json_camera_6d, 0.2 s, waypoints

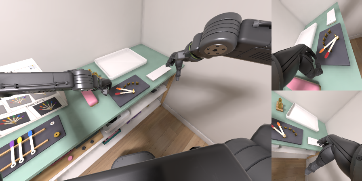R 166 -87 411, 0 64 77, -18 -76 63, 81, tips 13 -10 103, 18 89 104, 3 90 105, -11 90 102, -24 88 86. L -157 7 524, 0 63 78, -26 75 -61, 6, tips 15 -26 90, 15 -53 92, 5 -36 62, -8 -34 55, -18 -32 50. Base. Camera 1336, 0 -64 -77
{"right": {"position": [0.166, -0.087, 0.411], "rotation": [-0.983, 0.141, -0.119, -0.185, -0.757, 0.626], "gripper": 0.081, "thumb": [0.013, -0.010, 0.103], "index": [0.018, 0.089, 0.104], "middle": [0.003, 0.090, 0.105], "ring": [-0.011, 0.090, 0.102], "little": [-0.024, 0.088, 0.086]}, "left": {"position": [-0.157, 0.007, 0.524], "rotation": [0.965, 0.205, -0.161, -0.261, 0.748, -0.610], "gripper": 0.006, "thumb": [0.015, -0.026, 0.090], "index": [0.015, -0.053, 0.092], "middle": [0.005, -0.036, 0.062], "ring": [-0.008, -0.034, 0.055], "little": [-0.018, -0.032, 0.050]}, "base": [0.000, 0.000, 0.000]}

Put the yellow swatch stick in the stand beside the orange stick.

{"right": {"position": [0.166, -0.087, 0.411], "rotation": [-0.983, 0.141, -0.118, -0.184, -0.758, 0.626], "gripper": 0.081, "thumb": [0.013, -0.010, 0.103], "index": [0.018, 0.089, 0.104], "middle": [0.003, 0.090, 0.105], "ring": [-0.011, 0.090, 0.102], "little": [-0.024, 0.088, 0.086]}, "left": {"position": [-0.211, 0.038, 0.499], "rotation": [0.942, 0.261, -0.211, -0.336, 0.724, -0.602], "gripper": 0.006, "thumb": [0.015, -0.026, 0.090], "index": [0.014, -0.053, 0.092], "middle": [0.005, -0.037, 0.062], "ring": [-0.008, -0.034, 0.055], "little": [-0.018, -0.032, 0.050]}, "base": [0.000, 0.000, 0.000]}
